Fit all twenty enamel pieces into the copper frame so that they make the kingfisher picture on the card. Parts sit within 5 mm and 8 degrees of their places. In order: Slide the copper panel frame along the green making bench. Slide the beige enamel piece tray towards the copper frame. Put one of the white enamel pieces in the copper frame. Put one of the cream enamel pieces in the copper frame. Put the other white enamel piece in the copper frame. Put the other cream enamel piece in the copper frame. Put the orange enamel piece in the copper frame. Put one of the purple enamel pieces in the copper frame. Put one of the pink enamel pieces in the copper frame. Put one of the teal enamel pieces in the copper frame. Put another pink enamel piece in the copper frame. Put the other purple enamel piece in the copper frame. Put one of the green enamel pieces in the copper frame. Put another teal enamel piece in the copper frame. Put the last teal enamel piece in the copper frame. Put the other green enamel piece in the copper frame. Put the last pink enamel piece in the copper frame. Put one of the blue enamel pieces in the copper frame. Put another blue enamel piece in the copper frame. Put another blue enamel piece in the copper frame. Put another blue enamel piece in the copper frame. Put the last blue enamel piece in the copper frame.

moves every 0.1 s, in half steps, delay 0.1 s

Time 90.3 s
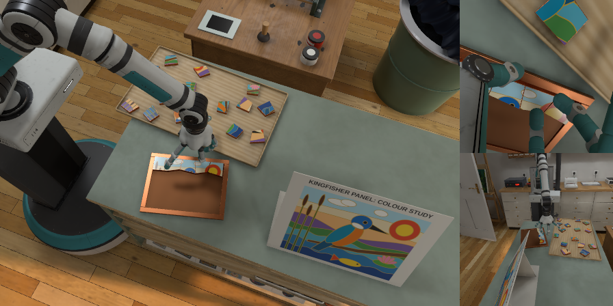C565 R475763382501600500573499431047t500465647i612464629m517523647r482525647l388464629e400631390

R392498575502576500500
R392498573501576502500
R394498574501576502500
R394498576502576500500
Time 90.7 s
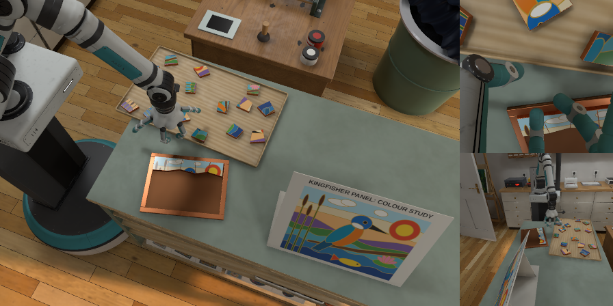C565 R452763399500600500523500403047t500465647i612464629m517523647r482525647l388464629e388621398

R394498576502576500500
R396500574502574500500
R399502571501572502500
R407506565501566502500
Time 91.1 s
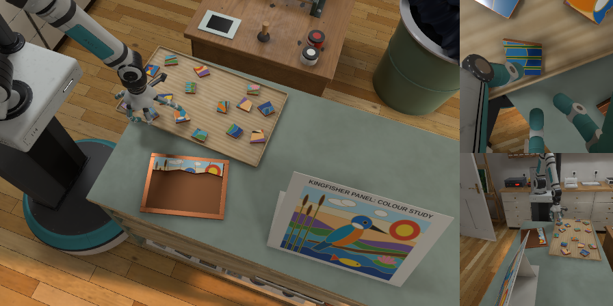C565 R432763414501600500474500404047t500465647i612464629m517523647r482525647l388464629e378616403

R417510559502558500500
R439512543502544500500
R461512528502530500500
R480506514501516502500
